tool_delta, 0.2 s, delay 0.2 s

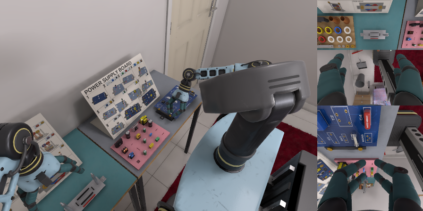R 93 727 624, -35 82 -45, 79 1 -61, 17, tips 18 -17 131, 19 17 131, -19 17 131, -19 -17 131. L -268 495 164, 0 100 0, 61 0 79, 112, tips 19 66 131, 19 -66 131, -19 -66 131, -19 66 131. Base. Camera 814, 1 73 68, 100 -2 0

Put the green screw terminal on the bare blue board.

R408506565499505500501t500500500i500500500m500500500r500500500 L500500500500500500500 B500500500
